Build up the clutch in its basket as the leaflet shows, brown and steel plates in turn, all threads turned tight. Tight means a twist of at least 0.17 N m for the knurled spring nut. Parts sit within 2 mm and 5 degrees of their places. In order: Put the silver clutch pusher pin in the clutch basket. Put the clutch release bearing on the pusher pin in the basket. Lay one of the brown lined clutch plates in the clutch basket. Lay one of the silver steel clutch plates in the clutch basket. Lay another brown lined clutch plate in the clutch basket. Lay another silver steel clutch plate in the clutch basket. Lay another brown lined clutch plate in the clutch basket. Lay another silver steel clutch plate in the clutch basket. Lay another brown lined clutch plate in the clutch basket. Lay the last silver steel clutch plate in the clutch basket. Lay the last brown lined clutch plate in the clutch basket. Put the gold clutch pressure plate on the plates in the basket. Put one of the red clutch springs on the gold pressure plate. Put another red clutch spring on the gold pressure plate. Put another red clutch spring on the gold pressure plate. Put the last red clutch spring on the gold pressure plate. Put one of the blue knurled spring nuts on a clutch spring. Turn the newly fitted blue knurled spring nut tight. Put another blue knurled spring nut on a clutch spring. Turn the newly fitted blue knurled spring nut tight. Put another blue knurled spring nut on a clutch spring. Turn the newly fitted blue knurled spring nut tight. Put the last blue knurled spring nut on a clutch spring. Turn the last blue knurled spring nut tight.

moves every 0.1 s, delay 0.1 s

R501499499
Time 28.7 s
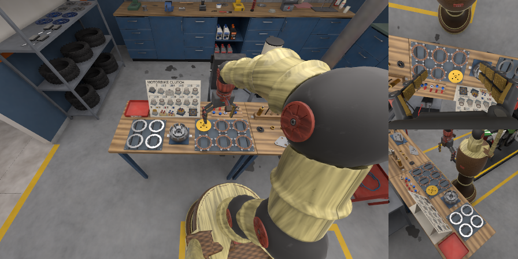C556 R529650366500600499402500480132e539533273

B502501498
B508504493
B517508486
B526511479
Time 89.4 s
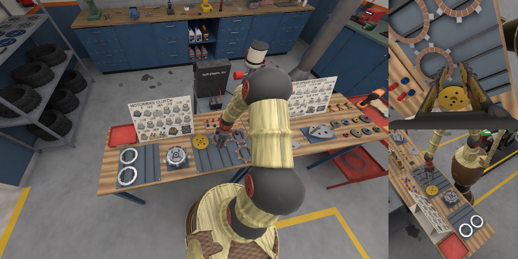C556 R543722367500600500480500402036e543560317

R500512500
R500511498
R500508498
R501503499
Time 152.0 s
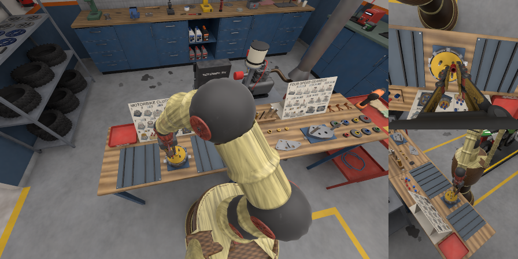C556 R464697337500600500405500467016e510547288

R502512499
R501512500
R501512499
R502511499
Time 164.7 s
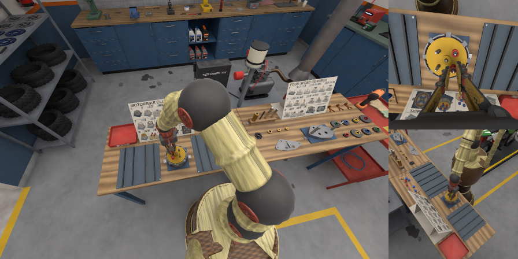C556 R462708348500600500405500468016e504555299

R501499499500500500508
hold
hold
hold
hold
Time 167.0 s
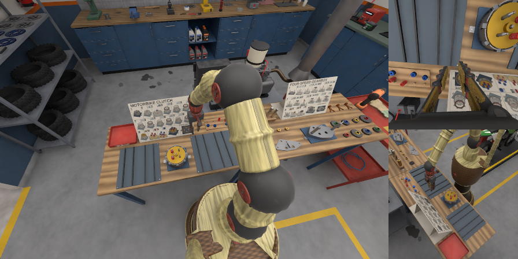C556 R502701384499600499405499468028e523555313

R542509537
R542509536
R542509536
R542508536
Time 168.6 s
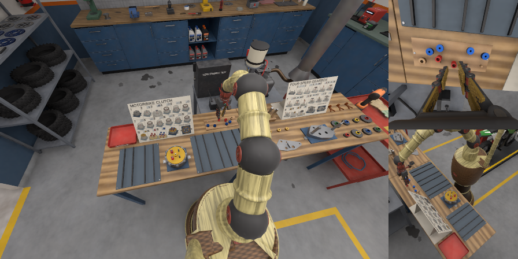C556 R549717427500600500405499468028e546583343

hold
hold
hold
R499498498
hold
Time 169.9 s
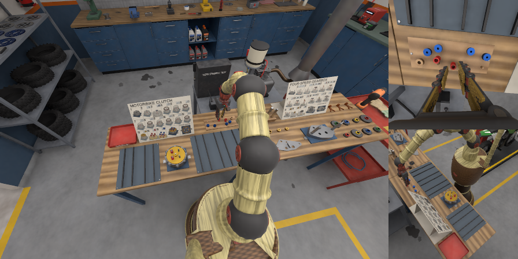C556 R549721427500600499405499468028e546585344

R500511499
R500505498
R500501498
hold
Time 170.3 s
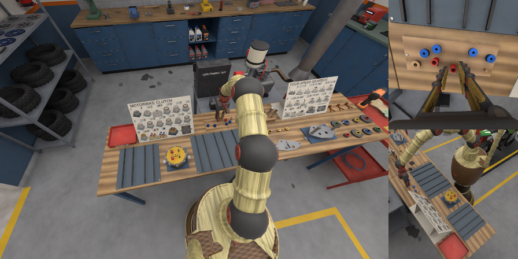C556 R549726426500600499405499468028e546588346

hold
R499499499500500500482
hold
hold
hold
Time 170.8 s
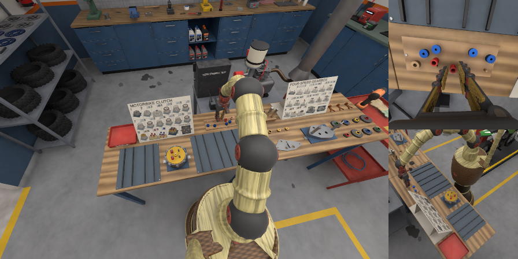C556 R549726427500600499405499468028e546588346

hold
R500498499
hold
hold
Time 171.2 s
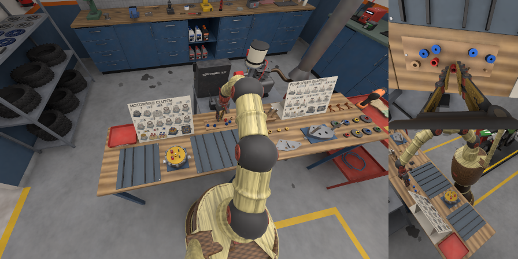C556 R549726427500600499405499468017e546588346

R500496499
R500488499
R499477498
R496463493500500500492
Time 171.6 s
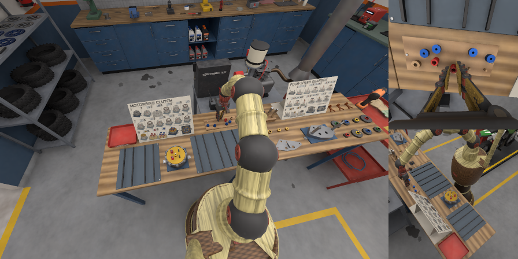C556 R549725426500600499405499468016e546587345

R490455487
R480461475500499500500
R470474464
R465484458499498499500
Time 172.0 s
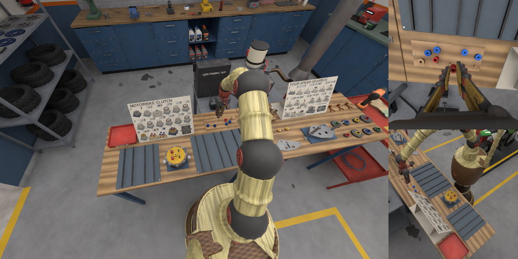C556 R545710422499600500405500467016e543575338

R464486457499497500500
R464488457
R464488456499498501500
R464488456499497500500
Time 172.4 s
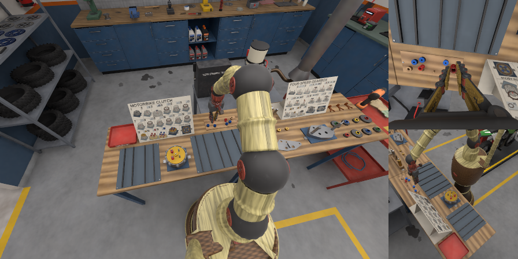C556 R531704405500600501407500464016e537564326

R464488456499497500500
R465488456499497501500
R465488456499497501500
R465488457499497501500
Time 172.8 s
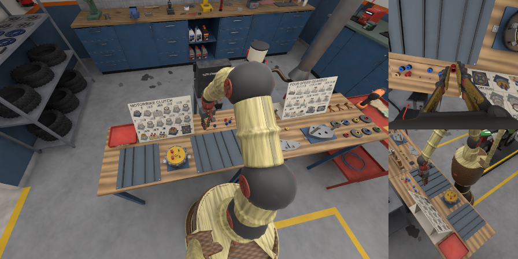C556 R516700387501600501408501461016e530555314

R465488457499497501500
R465489456499497501500
R465490456499497501500
R465491456499497501500
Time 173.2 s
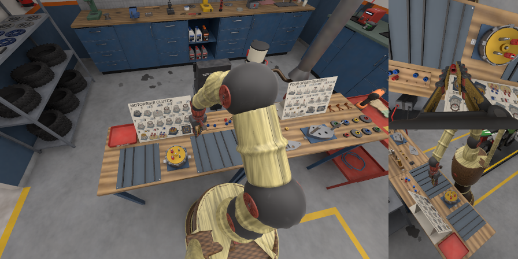C556 R501696370500600501410501457016e525549302

R465493456
R465495456499498501500
R465497457499498501500
R468500461499498501500
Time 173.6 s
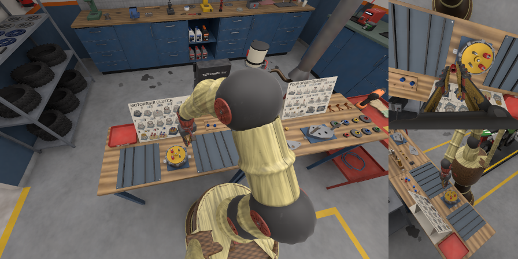C556 R487693353500600501411501454016e521545291

R474503467
R484508479499499501500
R493511490
R499508497
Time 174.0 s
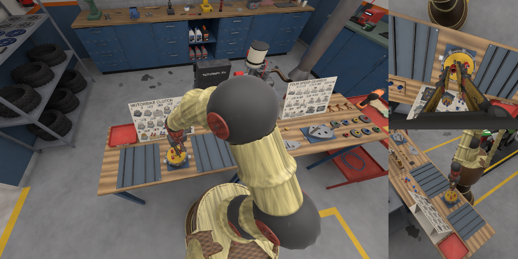C556 R476695340500600501412501452016e517544287

hold
R501499499500500500500
hold
hold
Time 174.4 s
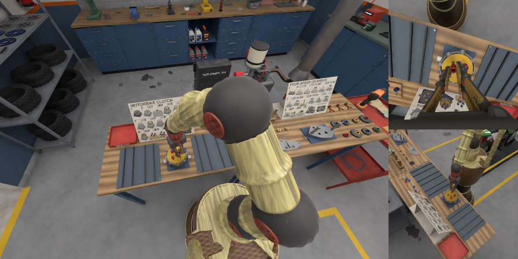C556 R475697339500600500412500452016e516545287

R501503499
R502508499
R502512499
R501512499
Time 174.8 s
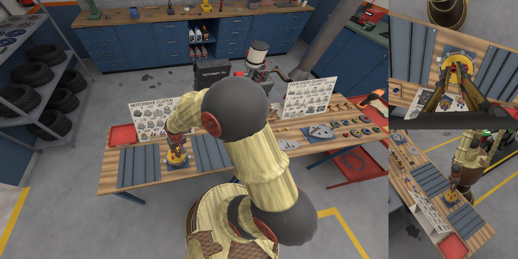C556 R475699339500600500412500452016e515546289

R501512499
R501511499
R501511499
R501510499
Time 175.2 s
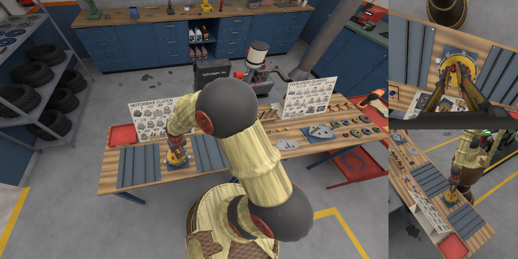C556 R475705339500600500412500452016e512549292

R501506499
hold
hold
R501498499500500500510
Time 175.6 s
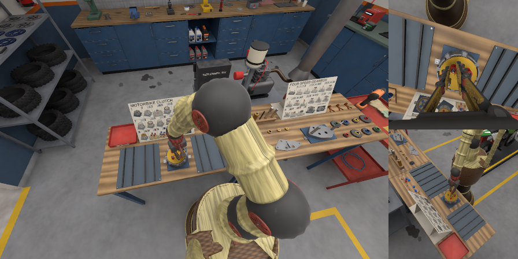C556 R475708339500600500412500452016e511551293

R501498499500500500508
hold
hold
hold
hold
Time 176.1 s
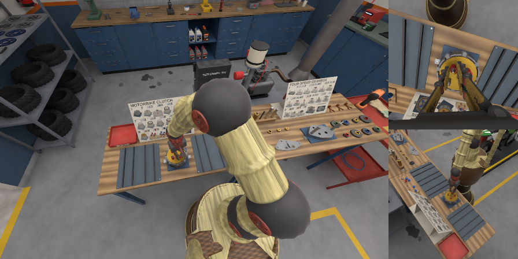C556 R475708339500600500412500452023e511551293

hold
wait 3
R503498499
hold
hold
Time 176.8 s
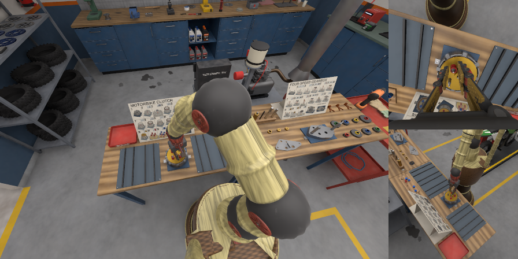C556 R476708339500600500412500452024e511551293

hold
R502489500500500500504
R504478502
R514470512
R526472522
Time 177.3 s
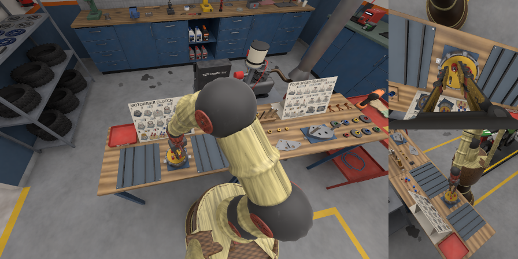C556 R476704339500600500412500452024e514548291

R535482533
R539493539
R541501541
R542503541
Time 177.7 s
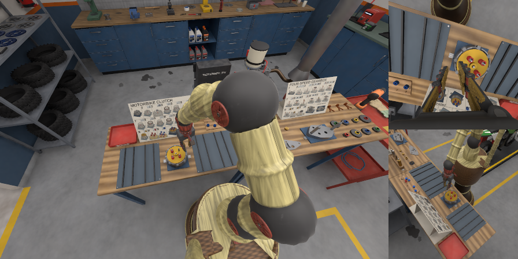C556 R488696352499600500412499452028e521546294

R543505539
R543506539
R542508539
R542508540
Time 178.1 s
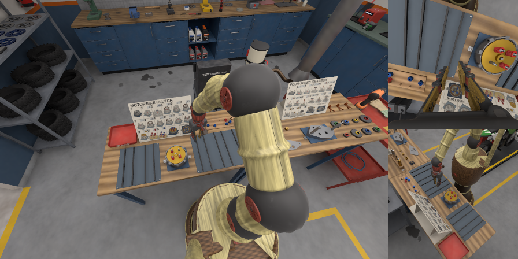C556 R505699368499600499412499452028e526550303

R542509540
R542509540
R542509540
R542509540
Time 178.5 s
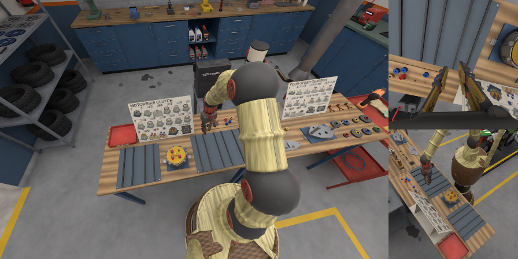C556 R521703384499600499412499452028e533556315

R542509539
R541509539
R541508539
R541509539
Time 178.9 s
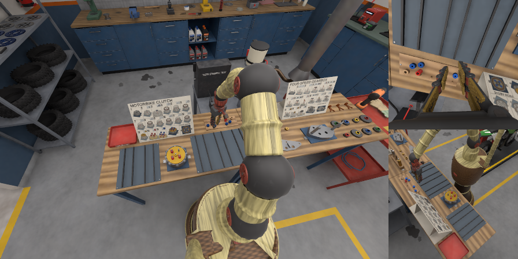C556 R538707400499600499412499452028e540564326

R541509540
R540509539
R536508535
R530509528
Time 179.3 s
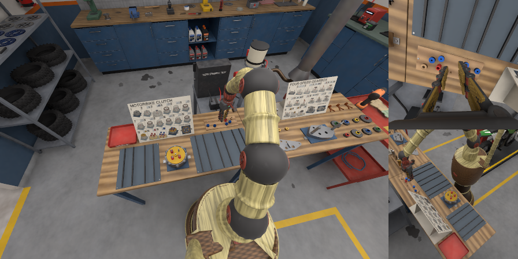C556 R554711417499600499412499452028e548574336

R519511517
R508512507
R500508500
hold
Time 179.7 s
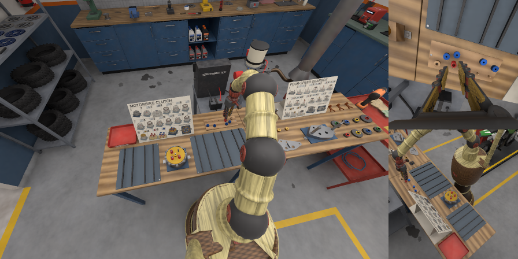C556 R563716425499600499412499452028e552582342

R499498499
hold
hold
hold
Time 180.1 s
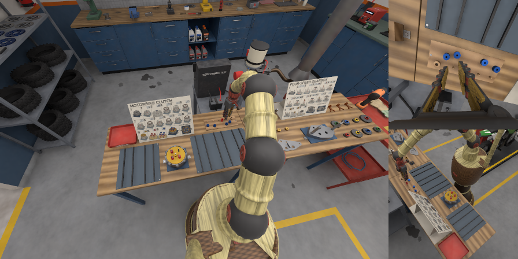C556 R563717425500600500412500452028e553582342

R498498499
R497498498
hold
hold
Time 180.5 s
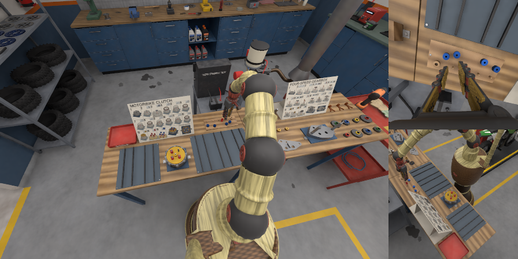C556 R562717425500600500412500452028e552582342

hold
R491498500
R483498500
R480498500
R484498500
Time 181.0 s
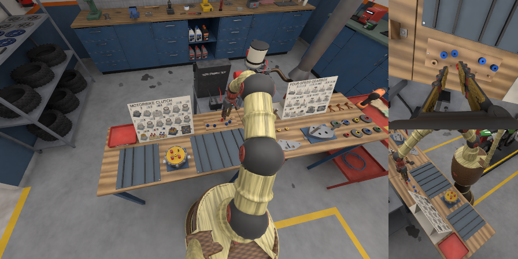C556 R559717426500600500412500452028e550582342

R491498500
hold
hold
hold
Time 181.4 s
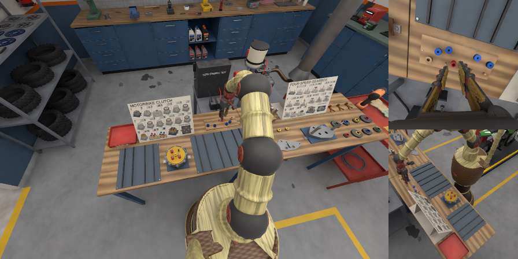C556 R555717426500600500412500452028e549582343

hold
R499505498
R499512497
R499517497
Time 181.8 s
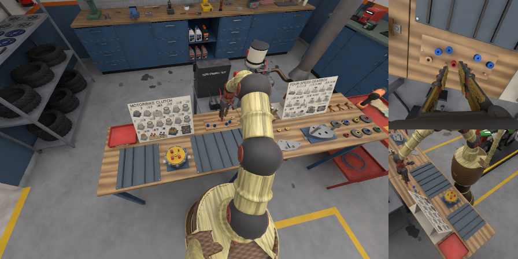C556 R555717426500600500412500452028e549583343

R500516499
R500513499
R500509498
hold
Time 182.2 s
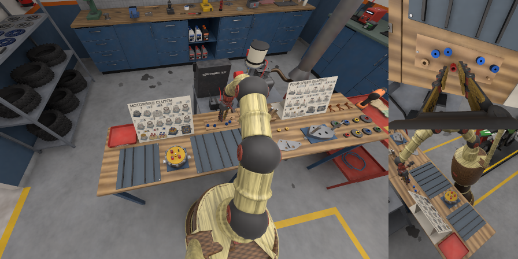C556 R555725425500600499412499452028e549587345

hold
R499498499
hold
R499499499500500500482
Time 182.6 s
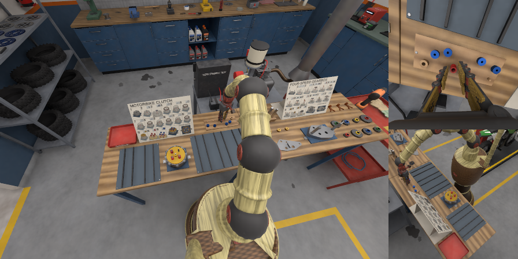C556 R555726425500600500412500452028e549588345

hold
hold
hold
hold
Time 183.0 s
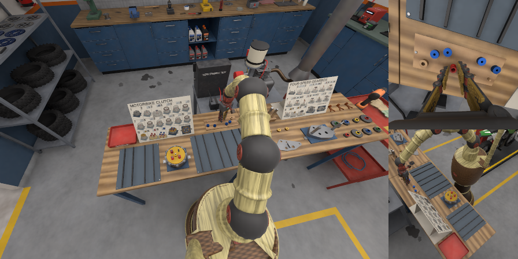C556 R555726425500600500412500452021e549588345

hold
hold
hold
R500496499
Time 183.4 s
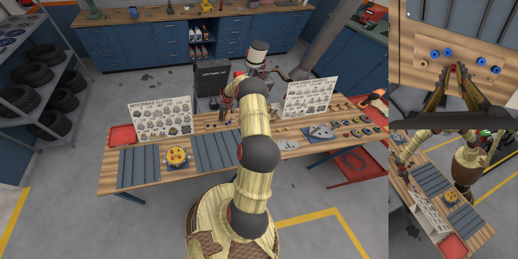C556 R555726425500600500412500452016e549588345

R500488499
R499478498
R496464495
R490457489500500500492
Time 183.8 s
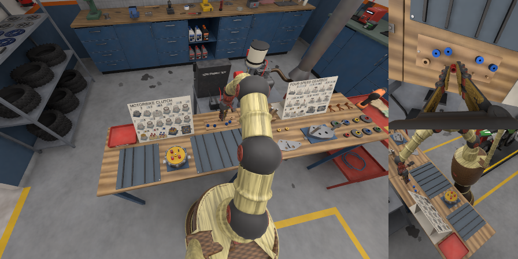C556 R555721425500600500412500452016e549585344

R478460479500499500500
R467472469499498500500
R461482463499497500500
R460487463499496500500
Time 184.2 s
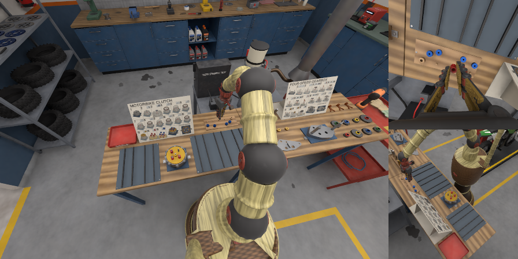C556 R545707416500600501413500450016e544572335

R459488462499496500500
R459488462499496500500
R460487462499496501500
R461488461499496501500
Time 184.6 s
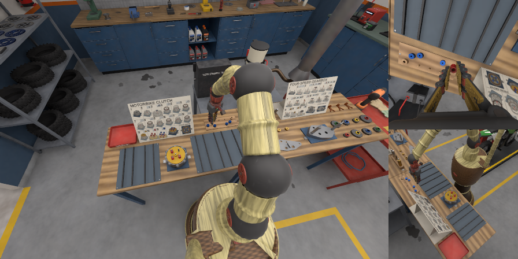C556 R529702401501600501416501445016e536562325

R461488462499496501500
R460488462499495501500
R460488462499495501500
R460488462499496500500
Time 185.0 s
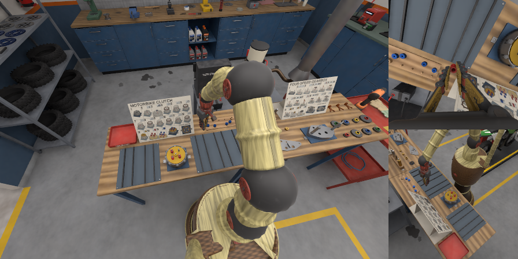C556 R512698386500600500420500440016e529555314

R460488463500496501500
R460490462500496501500
R461492462499496501500
R461493461499496501500
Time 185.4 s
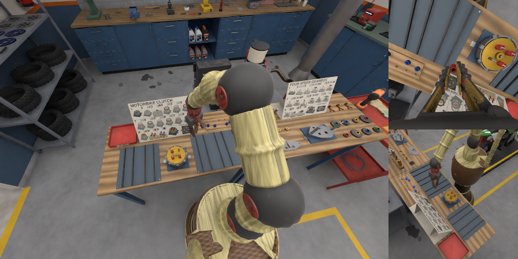C556 R496694371501600501423501436016e524549303

R460495462499496501500
R461497462499497501500
R465501466499497501500
R471504472499498501500
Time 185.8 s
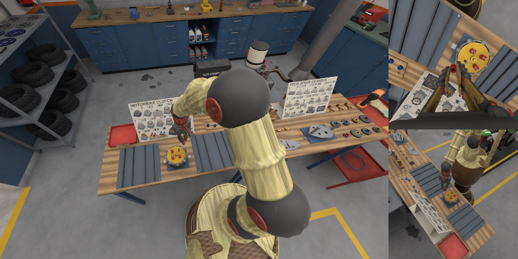C556 R480693356501600501427501432016e518547295

R482508483
R492511492
R499508498
R501502499
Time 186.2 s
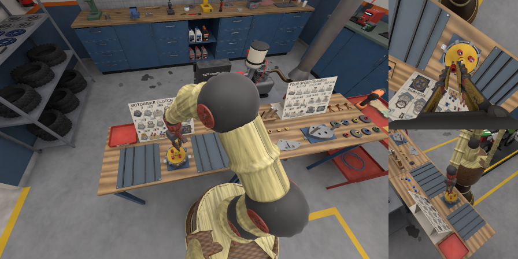C556 R473697350500600500428500431016e514548294

hold
hold
hold
hold
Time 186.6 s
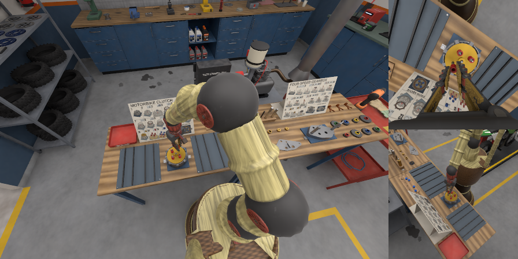C556 R473697350500600500428500431016e513548294

R502499500
R503499500
hold
hold
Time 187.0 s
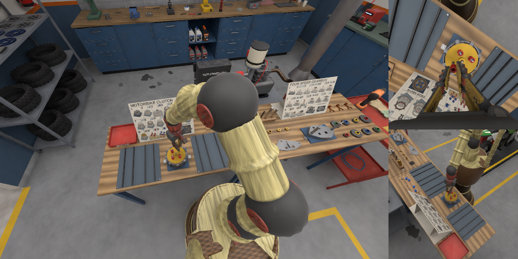C556 R473697350500600500428500431016e514548294

hold
R501503499
R501508500
R502512500
R502512500
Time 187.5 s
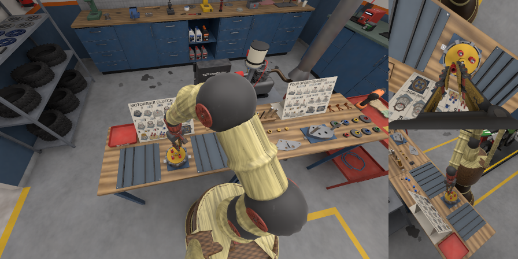C556 R473699350500600500428500431016e513549295

R501511499
R501510499
R501511499
R501510499
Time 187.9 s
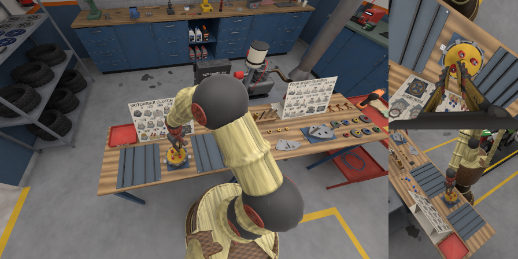C556 R473704350500600500428500431016e511552298

R501506499
hold
hold
R502498499
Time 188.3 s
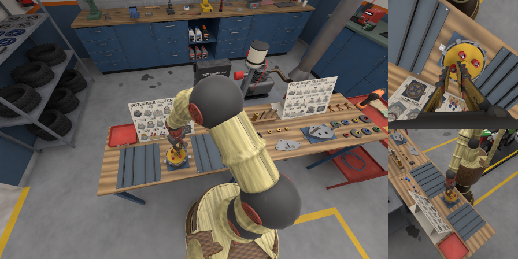C556 R473708350500600500428500431016e510553299

hold
hold
R502498499
hold
hold
R502498499500500500510
R502498499500500500508
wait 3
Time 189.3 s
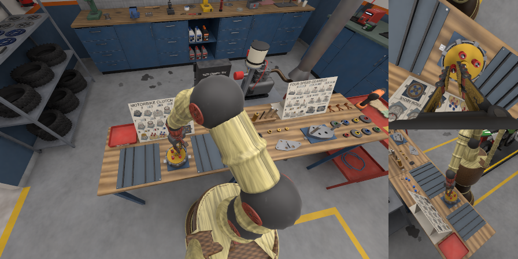C556 R474708350500600500428500431016e510553299

hold
hold
hold
hold
hold
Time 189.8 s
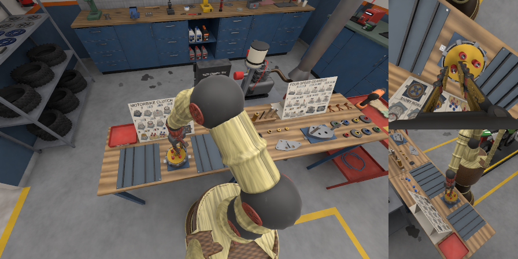C556 R474708350500600500428500431024e510553299

hold
R501498499
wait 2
R502489500500500500509
R504479502
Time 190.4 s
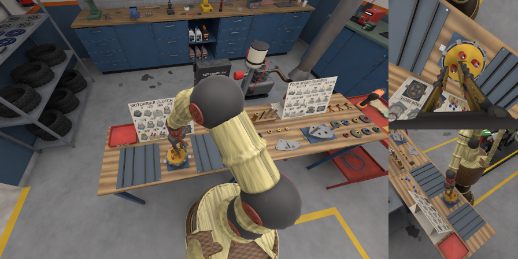C556 R474708350500600500428500431024e510553299

R512471512500501500500
R522472523500503500500
R529481535500506500500
R534493540500507500500
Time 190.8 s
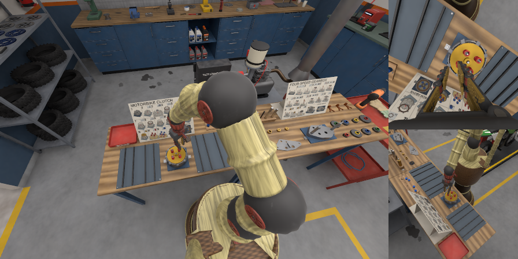C556 R478698355500600500426500432024e515549297

R536503542500509499500
R536506543500510499500
R536510542501511499500
R536512540501511500500
